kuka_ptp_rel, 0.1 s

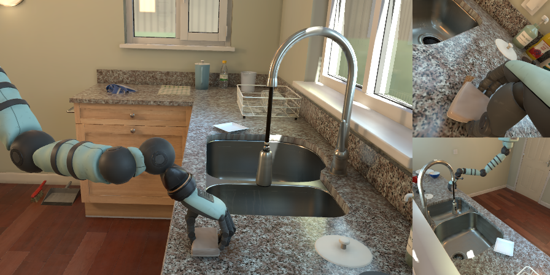R joints 28 37 66 -47 -63 15, 631 -186 929, 1 0 -100, 100 10 0, 46, tips 15 13 125, 23 74 125, 5 75 126, -13 70 122, -33 69 110. Torso joints 416. Base. Camera 613 -908 1394, 1 96 -30, 100 0 3

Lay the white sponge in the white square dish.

PTP_REL {A1 -1.41, A2 1.33, A3 -2.55, A4 3.25, A5 0.73, A6 -2.12}
GRIP(30.9)
